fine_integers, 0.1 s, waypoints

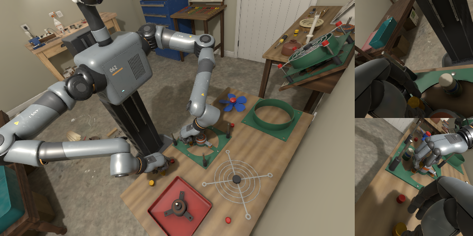R 404 -232 68, 0 0 -100, 31 95 0, 30, tips 17 24 124, 26 70 124, 6 70 124, -13 40 66. L 434 -26 47, 1 -1 -100, 86 51 0, 15, tips 16 -31 123, 25 -63 125, 6 -63 125, -14 -43 56. Base. Camera 773 -376 731, -51 47 -72, 80 57 -20
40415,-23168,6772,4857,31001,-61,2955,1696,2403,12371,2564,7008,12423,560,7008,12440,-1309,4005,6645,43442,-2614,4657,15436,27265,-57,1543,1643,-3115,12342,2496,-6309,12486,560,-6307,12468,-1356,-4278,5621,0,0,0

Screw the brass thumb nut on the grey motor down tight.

40327,-23170,6815,4896,30978,-24,2987,1705,2382,12373,2522,7032,12426,560,7027,12447,-1311,4005,6656,43253,-2618,4751,19188,24774,-15,67,2151,-6353,10931,2298,-4382,11736,560,-4503,11613,-1335,-4206,5678,1,0,1
